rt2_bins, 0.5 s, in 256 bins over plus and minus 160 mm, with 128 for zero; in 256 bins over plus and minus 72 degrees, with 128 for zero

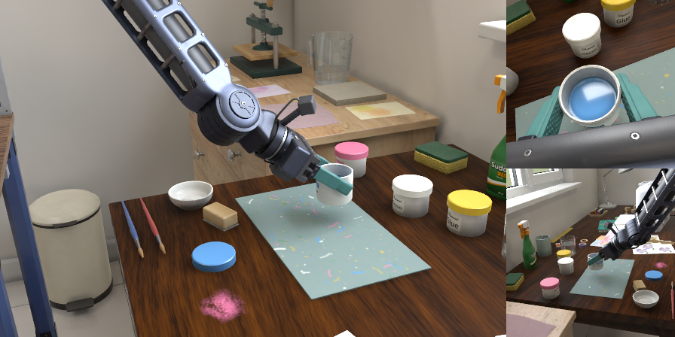R 357 836 82, 12 80 -58, 99 -15 0, 61. Camera 1132 435 486, -87 28 -40, 32 95 -3

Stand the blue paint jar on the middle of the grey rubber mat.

0 138 113 98 128 127 124 137
